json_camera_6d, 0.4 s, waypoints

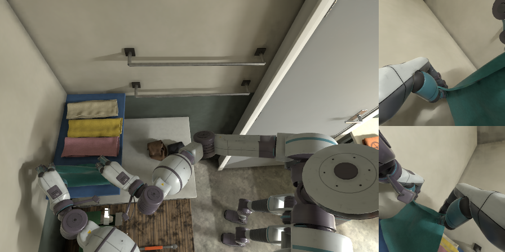R -355 157 906, -71 -22 67, -35 -72 -60, 0, tips 20 44 154, 27 61 154, 6 59 154. L -546 167 885, -60 -32 74, 28 78 56, 0, tips 21 -45 154, 33 -62 155, 6 -59 154. Base. Camera 2227, 8 -48 -87
{"right": {"position": [-0.355, 0.157, 0.906], "rotation": [-0.613, 0.662, -0.430, -0.350, -0.716, -0.603], "gripper": 0.000, "thumb": [0.020, 0.044, 0.154], "index": [0.027, 0.061, 0.154], "middle": [0.006, 0.059, 0.154]}, "left": {"position": [-0.546, 0.167, 0.885], "rotation": [0.750, -0.546, 0.374, 0.284, 0.776, 0.563], "gripper": 0.000, "thumb": [0.021, -0.045, 0.154], "index": [0.033, -0.062, 0.155], "middle": [0.006, -0.059, 0.154]}, "base": [0.000, 0.000, 0.000]}

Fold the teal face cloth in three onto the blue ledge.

{"right": {"position": [-0.358, 0.149, 0.935], "rotation": [-0.614, 0.660, -0.433, -0.382, -0.728, -0.569], "gripper": 0.000, "thumb": [0.024, 0.074, 0.143], "index": [0.029, 0.042, 0.147], "middle": [0.007, 0.051, 0.150]}, "left": {"position": [-0.550, 0.160, 0.914], "rotation": [0.749, -0.545, 0.376, 0.286, 0.779, 0.558], "gripper": 0.000, "thumb": [0.024, -0.077, 0.141], "index": [0.028, -0.043, 0.146], "middle": [0.007, -0.052, 0.150]}, "base": [0.000, 0.000, 0.000]}
